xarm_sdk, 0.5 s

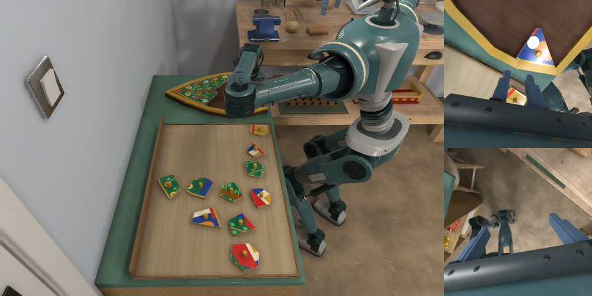R 356 -323 290, 0 0 -100, 0 -100 0, 110. L 344 262 90, 2 0 -100, -47 -88 -1, 28. Base. Camera -256 1040 801, 49 -51 -71, -73 -69 0
right.set_servo_cartesian([356.0, -323.0, 289.9, -179.9, 0.0, 0.0])
right.set_gripper_position(850)
left.set_servo_cartesian([343.7, 261.8, 89.8, -179.5, -0.7, -28.1])
left.set_gripper_position(217)
base.move(0.0, 0.0, 0.0)

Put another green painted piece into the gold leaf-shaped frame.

right.set_servo_cartesian([355.9, -323.0, 289.9, -180.0, 0.0, 0.0])
left.set_servo_cartesian([250.5, 381.6, 89.1, -179.7, -0.3, -21.7])
base.move(-0.1, 0.0, 0.0)
